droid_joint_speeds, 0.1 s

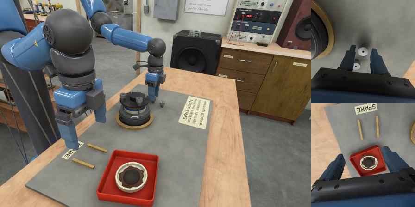R joints 25 10 103 0 -113 -16, 451 -386 1005, 0 0 -100, 16 99 0, 94. L joints -23 25 62 0 -87 10, 542 17 901, 0 0 -100, 23 97 0, 37. Torso joints 825. Base. Camera 655 -673 1287, -12 84 -52, 98 18 7

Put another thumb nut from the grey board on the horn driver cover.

[0.00, 0.00, 0.01, 0.00, 0.00, 0.00, 0.00, 0.00, 0.01, -0.09, 0.00, 0.08, 0.00, 0.60, 0.000, 0.000, 0.000, 0.00]
